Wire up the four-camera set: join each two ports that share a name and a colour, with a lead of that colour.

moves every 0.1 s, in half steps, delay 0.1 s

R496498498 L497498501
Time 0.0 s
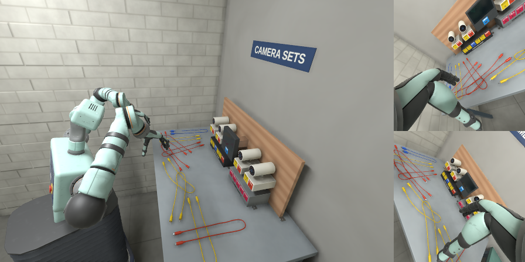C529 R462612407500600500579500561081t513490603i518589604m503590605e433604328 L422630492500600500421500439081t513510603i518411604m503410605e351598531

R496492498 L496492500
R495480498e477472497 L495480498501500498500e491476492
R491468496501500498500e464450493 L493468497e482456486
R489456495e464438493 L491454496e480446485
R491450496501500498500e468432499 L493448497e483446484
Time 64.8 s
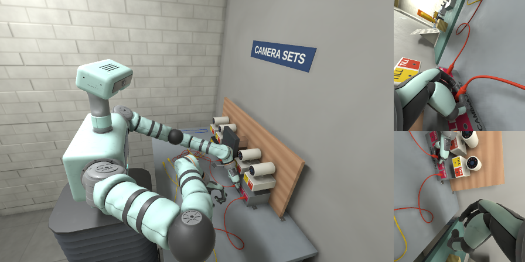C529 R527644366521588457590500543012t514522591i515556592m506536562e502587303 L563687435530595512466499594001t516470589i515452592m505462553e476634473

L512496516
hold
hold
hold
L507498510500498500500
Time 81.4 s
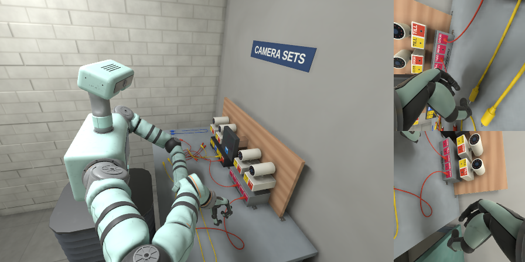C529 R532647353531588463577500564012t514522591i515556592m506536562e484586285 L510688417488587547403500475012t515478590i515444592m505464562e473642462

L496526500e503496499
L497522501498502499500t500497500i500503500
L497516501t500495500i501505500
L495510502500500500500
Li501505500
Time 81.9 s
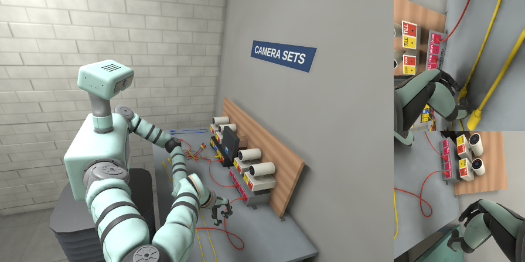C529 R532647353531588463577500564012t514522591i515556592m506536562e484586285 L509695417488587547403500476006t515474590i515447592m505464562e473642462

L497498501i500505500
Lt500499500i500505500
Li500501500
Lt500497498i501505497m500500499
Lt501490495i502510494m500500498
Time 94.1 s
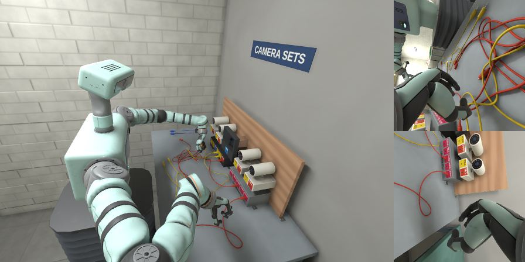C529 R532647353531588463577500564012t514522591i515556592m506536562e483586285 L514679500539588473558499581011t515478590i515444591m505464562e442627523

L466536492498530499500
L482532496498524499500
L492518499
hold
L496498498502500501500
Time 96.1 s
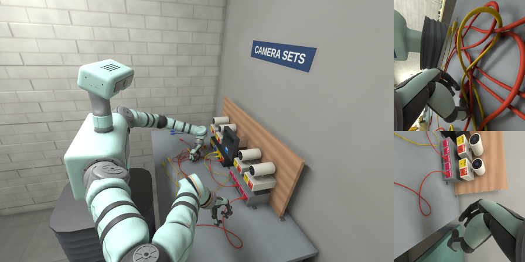C529 R532647353531588463577500564012t514522591i515556592m506536562e483586285 L508695496532588464575500566011t513477590i515444591m505464562e444633518

L495502507
Li501505500
Li501505500
hold
Li500504500
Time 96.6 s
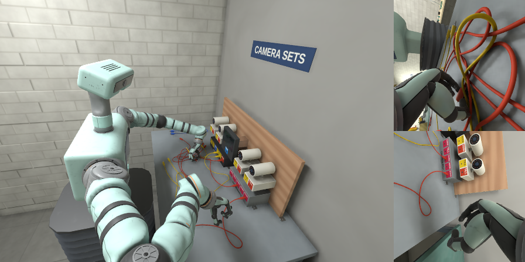C529 R532647353531588463577500564012t514522591i515556592m506536562e483586285 L507695497532588464575500566008t513478590i515450591m505464562e444633518

Li500504501
Li500504501
Li501504500
Li501505500
Lt501496499i500503498
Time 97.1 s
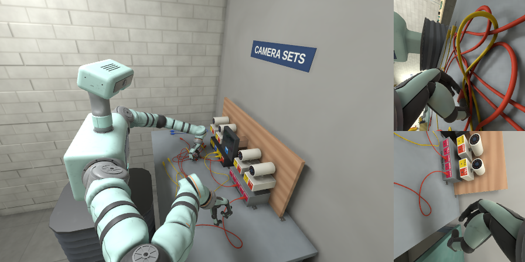C529 R532647353531588463577500564012t514522591i515556592m506536562e483586285 L507695497532588464575500566006t513478590i516455592m506464562e444633518

Lt502490496i502508495m500500498
Lt503484493i503513491m500500497
Lt503483492i504515490
Lm500500497
L498496499t503483491i504516489m500500497
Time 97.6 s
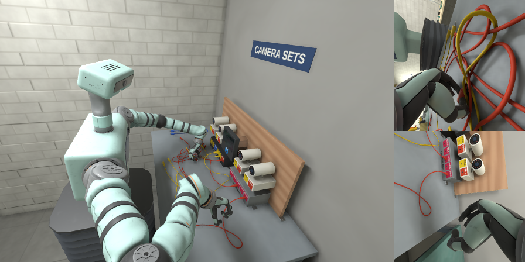C529 R532647353531588463577500564012t514522591i515556592m506536562e483586285 L507695497532588464575500566003t514475591i516455592m506464559e444633518

L498482499
L500464500
L503444503t502485492i503515490m500500497
L507432503500496500500t501490495i502511493
L516426507499484502500t501492496i502509494
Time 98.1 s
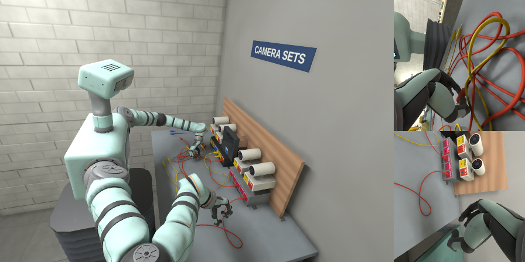C529 R532647353531588463577500564012t514522591i515556592m506536562e483586285 L508686498532588465575499566002t514474591i516455592m506464556e443628521

L526424509501470503500m500499498
L539436515501458503500t501490495i502511493
L550448520503450503500t501488495i502513492e507472505
L558454523503444503500t502487494i503514491e514476502
L561456525503442503500t502485492i504515489e513478499
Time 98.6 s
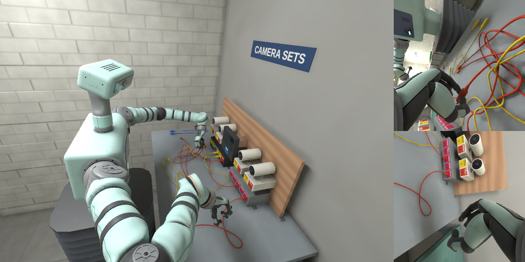C529 R532647353531588463577500564012t514522591i515556592m506536562e483586285 L519669503540589480546500589003t514474591i516455593m506463553e444620524

L559458524500442504500t502484491i503516488e514478497
L556464522500442504500t502483490i504517487
L548476519501444503500
L536492513501450503500t502483491
L521510507501458503500
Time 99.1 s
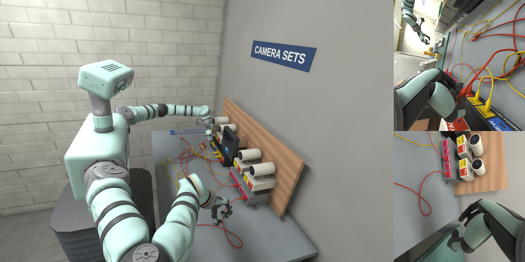C529 R532647353531588463577500564012t514522591i515556592m506536562e483586285 L534661510540591502494500600003t514474591i516455593m506463553e446615524

L512518503501468503500
L504512502500482500500
Lt502487494i503513491m500499499
Lt501492496i502509494
hold
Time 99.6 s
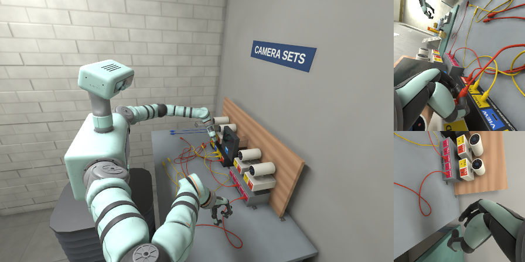C529 R532647353531588463577500564012t514522591i515556592m506536562e483586285 L537664511538592510474500597003t514474591i516455593m506462553e445616524

L499496497
L503496497i502510494
L509498500500498500500
L511498500
L512498499499498502500
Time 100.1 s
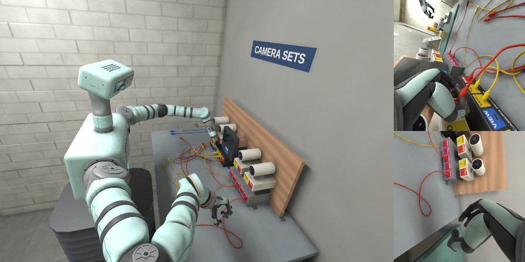C529 R532647353531588463577500564012t514522591i515556592m506536562e483586285 L539665511538592510473500596003t514474591i516455593m506462552e447616523

L509498500
L506496501
L505496502
L505496502
Lt501490496i502511493
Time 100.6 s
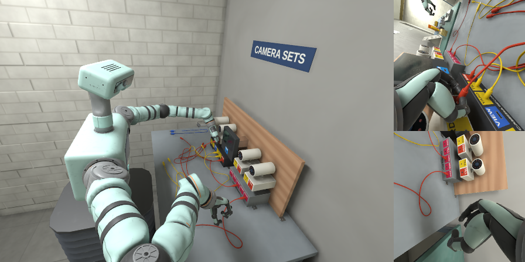C529 R532647353531588463577500564012t514522591i515556592m506536562e483586285 L541665511537592510473500596003t514474591i516455593m506462552e450617521

Lt501488495i502513492
Lt501487493i503514490
Lt501485492i503515489
Lt502483491i504517488
L502496501t502482490i504518486
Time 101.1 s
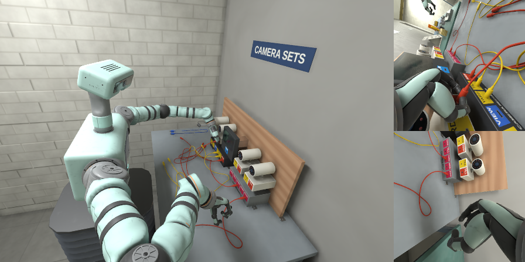C529 R532647353531588463577500564012t514522591i515556592m506536562e483586285 L541665511537592510473500596003t515474591i516455593m506462552e450617521

L504494502
L507494503
L512494503
L512494503
L513496506
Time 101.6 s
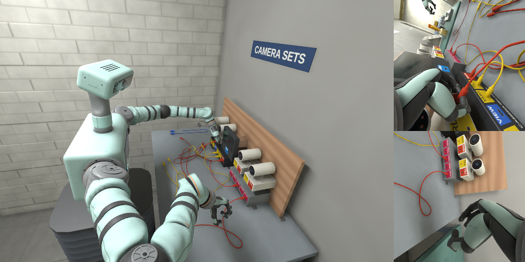C529 R531647353531588463577500564012t514522591i515556592m506536562e483586285 L543664511537592510473500596003t517474591i516455593m506462552e452617520

L515496506
L515496506
L516496507
L516498507500498500500
hold
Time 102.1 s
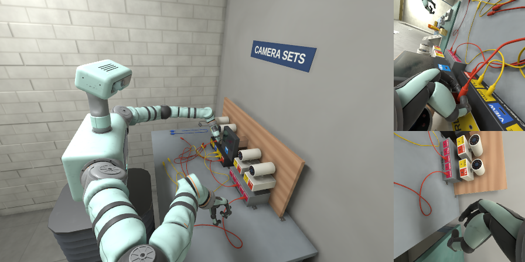C529 R531647353531588463577500564012t514522591i515556592m506536562e484586285 L543664512537592511473500596003t517474591i516455592m505462552e454617518

hold
L507496503500498500500
L503496499500500500500t500486493i503514490
L499496497t500495498i501505497
L499496497t500501500i500499500
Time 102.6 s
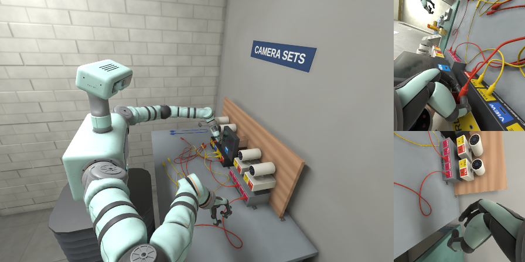C529 R532647353531588463577500564012t514522591i515556592m506536562e484586285 L543664512538592511474499597003t517474591i516455592m505462552e452617520

L499496497
L495496498t500502499i500498500
L481490494t500502499i500498500e480488515
L464482488t499505500i499493500m500501501
L439476484t498507500i498489499m500501505
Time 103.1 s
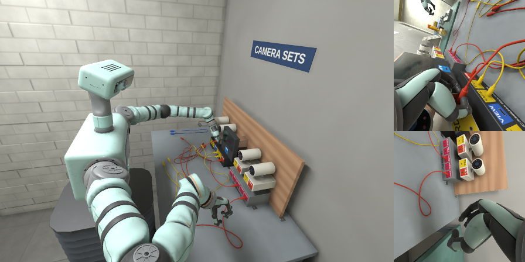C529 R532647353531588463577501564012t514522591i515556592m506536562e483586285 L541663511538592511473499596007t517477590i516453592m506462552e447614523

L424474480500502500500t498504500i499491499m500501507
L421474472500514500500t498499500i499495499m500501507
L426478464500526500500t499496500m500500505
L444494449499540497500m500500504
L459512434499552497500
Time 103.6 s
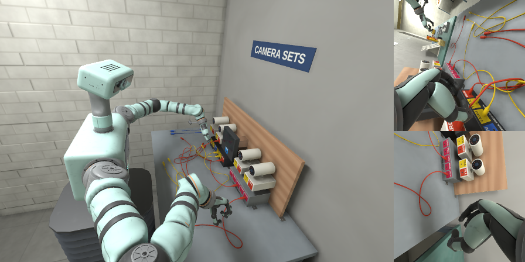C529 R531647353531588463577500564012t514522591i515556592m506536562e483586285 L522657502540591507486498599014t514479591i514443591m506463560e432611531

L463526420499558497500
L462530411499558497500t500499500e523526486
L459532408497556497500e527528483
L459532408497554497500e533530479
L461534409498554499500
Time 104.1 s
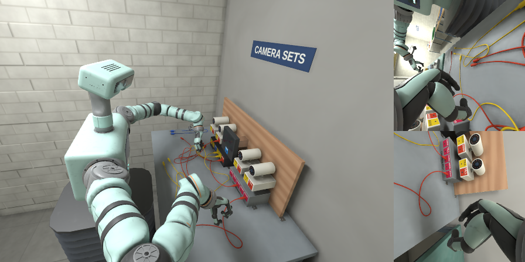C529 R532647353531588463577500564012t514522591i515556592m506536562e483586285 L512666479541590484538499592012t514478590i514443591m506463562e438618527

L463534410498556499500
L463536410496558498500
L466538413496560498500
L472546433496554498500
L481554454496546498500
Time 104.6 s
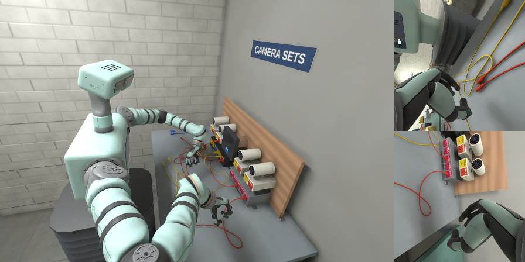C529 R532647353531588463577500564012t514522591i515556592m506536562e483586285 L503677454527589463581500558012t514477590i514443591m506463562e451629516

L489550475496536498500
L493538490498526499500
L495522496501514498500
L498504499501504498500
hold
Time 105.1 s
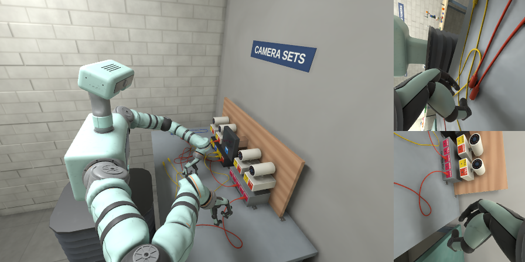C529 R532647353531588463577500564012t514522591i515556592m506536562e483586285 L501687448517588455593500536012t514477590i514443591m506463562e455634510

hold
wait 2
L499498502
L498498504
hold
L497498501
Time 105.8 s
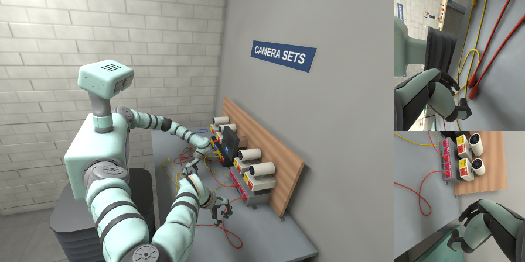C529 R532647353531588463577500564012t514522591i515556592m506536562e483586285 L501687449518588455593500536012t514477590i514443591m506463562e455634510

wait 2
L501504494500502500500
L504512486
L506514485500504500500
L506514485
L504512491500502500500
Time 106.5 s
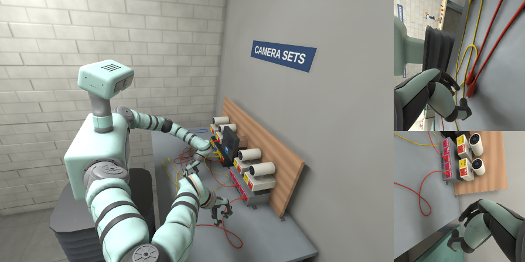C529 R532647353531588463577500564012t514522591i515556592m506536562e483586285 L502690446516588455594500534012t514477590i514443591m506463562e458636506

L499512497
L497510501
L497510503
L496506505
L495502507
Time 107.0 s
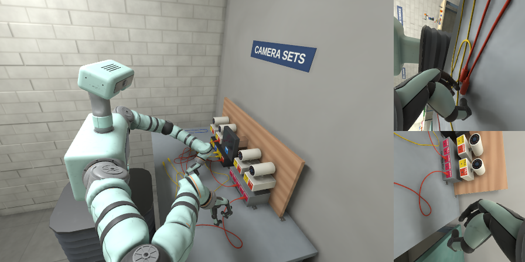C529 R532647353531588463577500564012t514522591i515556592m506536562e483586285 L502694445516588454594500533012t514477590i514443591m506463562e457638505

L494500513
L494498515
L493498516
L493498516t500498500i500503500
L493500510t500496500i500505500
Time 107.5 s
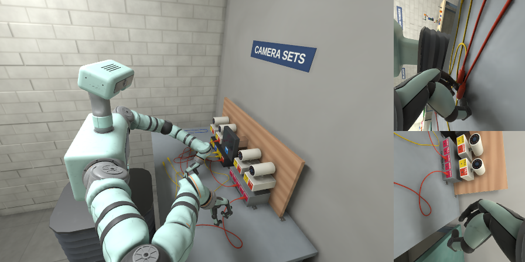C529 R532647353531588463577500564012t514522591i515556592m506536562e483586285 L501695449516588455594500533012t514477590i514443591m506463562e456637507

L496500505
Lt500497500i500505500
Lt500498500i500505500
Lt500498500i501505500
Lt500498500i501505500
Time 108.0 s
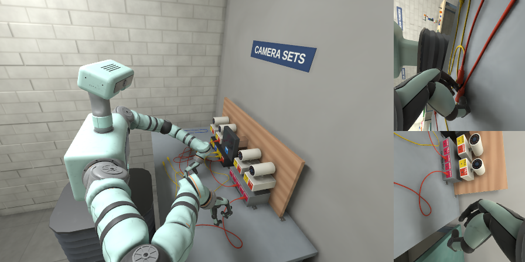C529 R532647353531588463577500564012t514522591i515556592m506536562e483586285 L501695450516588455594500533004t515473591i515449592m506463562e455637507

Lt500502500i500501500
Lt501495497i501507497m500500499
Lt501488494i502512493m500500497
Lt502484491i503515490
L497500501t501486493i502514492m500500497
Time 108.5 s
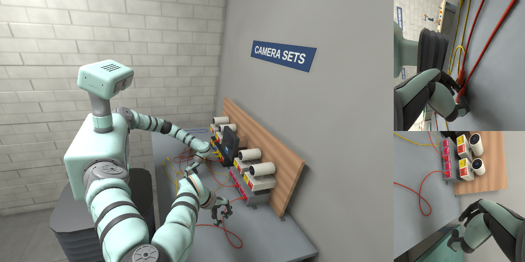C529 R532647353531588463577500564012t514522591i515556592m506536562e483586285 L501695450516588454594500533002t515472590i517452591m506463561e455637507

Lt502485492i500515490m500500497
Lt503486493i502515491
Lm500500497
Lt503485493
hold
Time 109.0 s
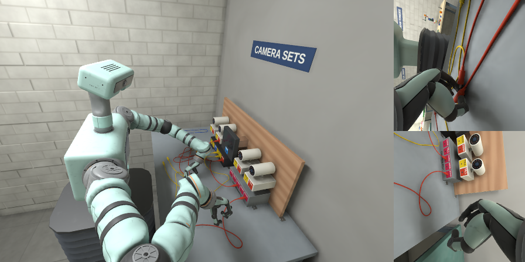C529 R532647353531588463577500564012t514522591i515556592m506536562e483586285 L501695450516588455594500533001t514471589i515453592m506463556e455637507

Lm500500498
hold
hold
Lt503485492m500499498
L498496499
L500480500
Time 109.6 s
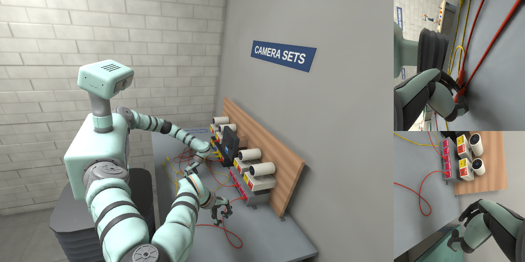C529 R532647353531588463577500564012t514522591i515556592m506536562e483586285 L501695450516588455594500533001t514471590i515453592m506462553e455637508

L503460499t502486493i503514491
L510442502500496500500t502491496i502510494
L519430506500490500500t502493498i502508496e511458514
L533434510500476500500e510460513
L547450512502460501500t501493497
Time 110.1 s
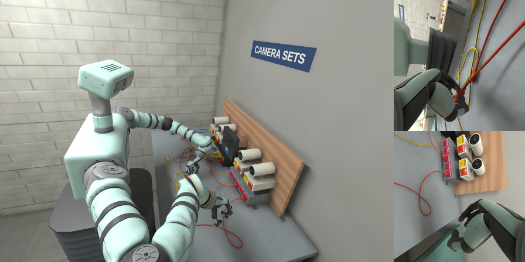C529 R532647353531588463577500564012t514522591i515556592m506536562e483586285 L505682451519588456592500539002t514472590i516452592m506462553e457629511

L559472515502448501500
L561490516503442503500
L552496512503436503500t502491496i500510494
L543498506504434502500t502489495i500511493
L553498499502434501500t502488494i501513492
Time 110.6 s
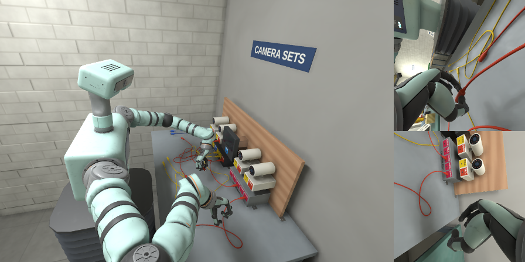C529 R532647353531588463577500564012t514522591i515556592m506536562e483586285 L521677455535590473560500580002t514472590i516452592m506462553e455628513

L571498496501434503500t502486493i502514491e516494488
L588498493501434503500t503485492i500515490e534488473
L596502490501434503500i501516489
L583518490501440503500
L562534492501448503500
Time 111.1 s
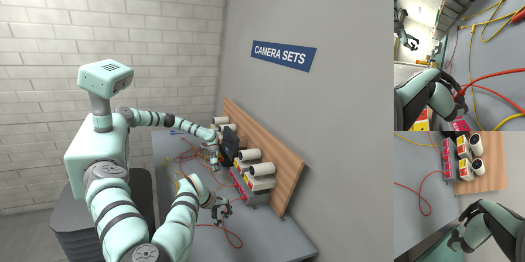C529 R532647353531588463577500564012t514522591i515556592m506536562e483586285 L543678454540592499502501600001t513471590i516453592m506462553e464626505

L537538494502458501500
L517536496501470498500
L503522499501484498500
Lt504486493i502514491
Lt503491496i501510494
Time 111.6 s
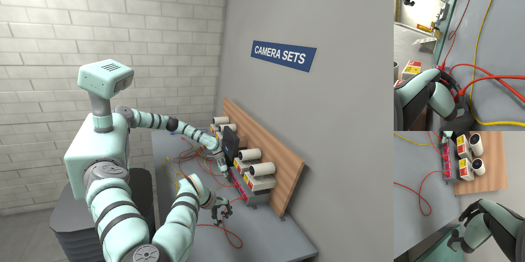C529 R532647353531588463577500564012t514522591i515556592m506536562e483586285 L551687454538592510474500596001t513471590i516453592m506462553e466628501

Lt503493497i501508495
hold
hold
hold
hold
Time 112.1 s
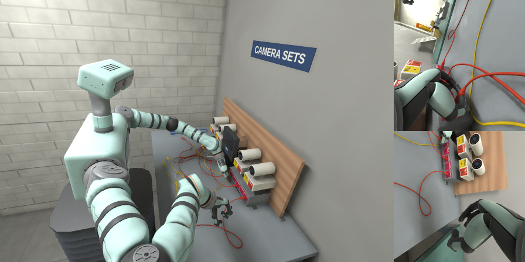C529 R532647353531588463577500564012t514522591i515556592m506536562e483586285 L551687454538592511474500596002t515472590i516453592m506462553e466628501

L505496502498494505500
L514496504496490509500
L514496504499492506500
L507496503
L505496504500500500500
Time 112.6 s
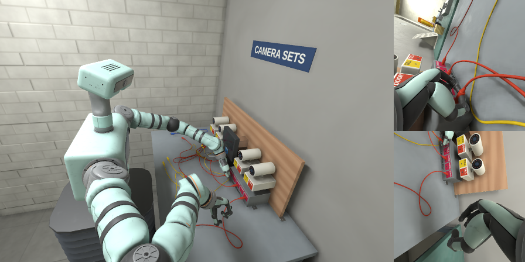C529 R532647353531588463577500564012t514522591i515556592m506536562e483586285 L554687455533594511469499595002t515472590i515453592m506462553e468627498

L505496502
hold
hold
Lt501490496i502510494
Lt501488495i502512493
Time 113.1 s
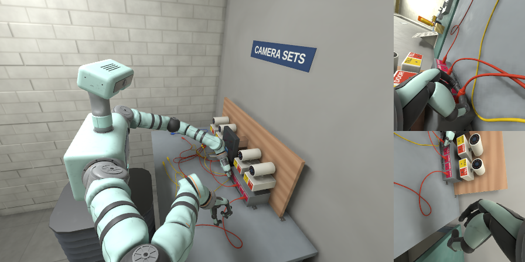C529 R532647353531588463577500564012t514522591i515556592m506536562e483586285 L555687455533594511469500595002t515472590i516453592m506462553e469628497

Lt501485493i503514491
L502498505t502483491i503516489
L505498509t502483490i503517488
L507498510
L509498510
